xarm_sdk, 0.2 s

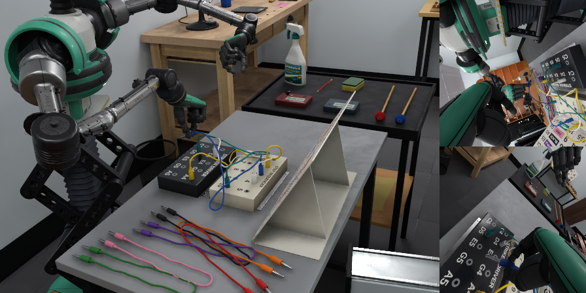R 366 -128 971, 7 -8 -99, 48 88 -3, 1, tips 15 36 124, 16 59 125, 6 45 63, -10 43 56, -22 42 50. L 509 106 1075, 26 -86 -43, 95 30 -1, 8, tips 15 -30 124, 15 -63 125, 6 -43 74, -10 -40 66, -22 -39 59. Base. Camera 519 -1345 1550, -5 89 -46, 100 2 -7
right.set_servo_cartesian([366.3, -128.4, 971.0, -178.1, 5.9, 151.8])
right.set_gripper_position(11)
right.move_thumb(14.9, 35.7, 124.0)
right.move_index(15.7, 58.9, 125.0)
right.move_middle(6.4, 45.0, 63.0)
right.move_ring(-10.0, 43.1, 55.6)
right.move_little(-21.9, 42.2, 50.4)
left.set_servo_cartesian([508.9, 106.4, 1074.6, -178.4, 64.4, 108.8])
left.set_gripper_position(74)
left.move_thumb(15.3, -29.9, 124.1)
left.move_index(15.2, -63.3, 125.4)
left.move_middle(6.3, -43.3, 74.1)
left.move_ring(-9.9, -40.4, 65.8)
left.move_little(-21.5, -38.8, 59.4)
base.move(0.0, 0.0, 0.0)

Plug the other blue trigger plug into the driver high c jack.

right.set_servo_cartesian([376.6, -94.0, 973.2, -178.3, 15.9, 152.3])
right.set_gripper_position(3)
right.move_thumb(16.9, 48.7, 120.0)
right.move_index(17.8, 46.1, 120.4)
right.move_middle(6.4, 45.1, 63.1)
right.move_ring(-10.1, 43.4, 55.5)
right.move_little(-21.5, 42.2, 50.4)
left.set_servo_cartesian([509.0, 106.5, 1074.7, -178.4, 64.4, 108.8])
left.set_gripper_position(75)
left.move_thumb(15.1, -29.4, 124.5)
left.move_index(15.2, -63.1, 125.9)
left.move_middle(6.2, -43.4, 74.0)
left.move_ring(-9.9, -40.3, 65.2)
left.move_little(-21.0, -39.5, 58.8)
base.move(0.1, 0.0, 0.0)
